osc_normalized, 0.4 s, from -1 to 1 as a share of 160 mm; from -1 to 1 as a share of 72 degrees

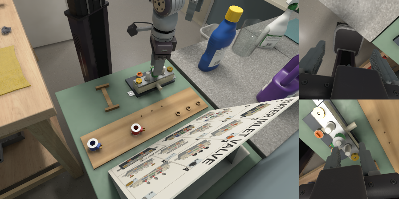R 415 -279 121, 0 1 -100, 62 -79 0, 39. L 410 50 186, 0 0 -100, 0 -100 0, 94. Base. Camera 580 -714 536, -22 57 -79, 87 49 11

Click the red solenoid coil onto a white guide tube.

[0.096, -0.414, -0.021, 0.000, 0.004, -0.523, 0.16, 0.002, -0.003, -0.001, 0.000, 0.000, 0.000, -1.00, 0.000, 0.000, 0.000]
